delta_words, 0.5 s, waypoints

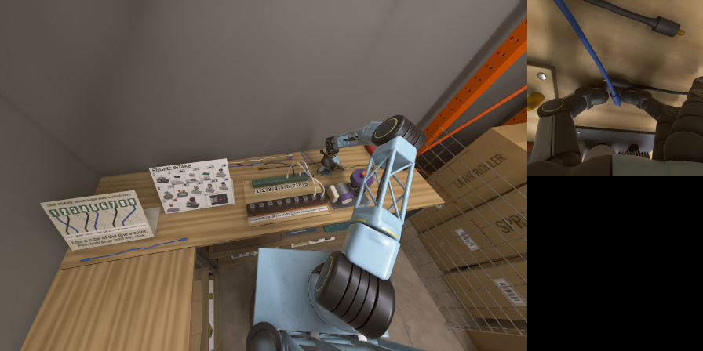R 453 997 777, 10 99 -5, 92 -8 37, 18, tips 0 -23 158, 30 125 157, 0 19 160, -30 121 160. Base. Head 3 53. Camera 1004, 0 80 60, 100 0 0

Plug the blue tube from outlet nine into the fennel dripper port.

R right 0 tipaway 0 close 18t500505498i500500500m500491497r500503497 B500500500
